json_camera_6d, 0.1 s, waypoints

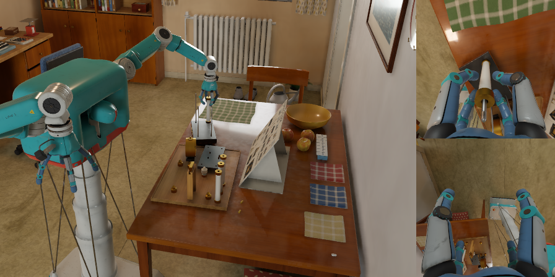R -372 94 1145, -2 87 48, -45 -44 78, 126, tips 0 -73 123, 72 0 123, 0 72 123, -72 0 123. L 4 -195 2311, -4 88 48, 94 -14 32, 38, tips 0 25 123, 25 0 123, 0 -26 123, -25 0 123. Base. Camera 1847, 2 -88 -48
{"right": {"position": [-0.372, 0.094, 1.145], "rotation": [-0.892, 0.203, -0.405, -0.452, -0.441, 0.775], "gripper": 0.126, "thumb": [0.000, -0.073, 0.123], "index": [0.072, 0.000, 0.123], "middle": [0.000, 0.072, 0.123], "ring": [-0.072, 0.000, 0.123]}, "left": {"position": [0.004, -0.195, 2.311], "rotation": [-0.346, -0.460, 0.818, 0.938, -0.135, 0.320], "gripper": 0.038, "thumb": [0.000, 0.025, 0.123], "index": [0.025, 0.000, 0.123], "middle": [0.000, -0.026, 0.123], "ring": [-0.025, 0.000, 0.123]}, "base": [0.000, 0.000, 0.000]}

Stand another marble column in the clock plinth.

{"right": {"position": [-0.371, 0.094, 1.145], "rotation": [-0.892, 0.202, -0.405, -0.452, -0.441, 0.775], "gripper": 0.126, "thumb": [0.000, -0.073, 0.123], "index": [0.072, 0.000, 0.123], "middle": [0.000, 0.072, 0.123], "ring": [-0.072, 0.000, 0.123]}, "left": {"position": [0.004, -0.213, 2.301], "rotation": [-0.343, -0.460, 0.819, 0.939, -0.144, 0.312], "gripper": 0.042, "thumb": [0.000, 0.027, 0.123], "index": [0.028, 0.000, 0.123], "middle": [0.000, -0.028, 0.123], "ring": [-0.027, 0.000, 0.123]}, "base": [0.000, 0.000, 0.001]}
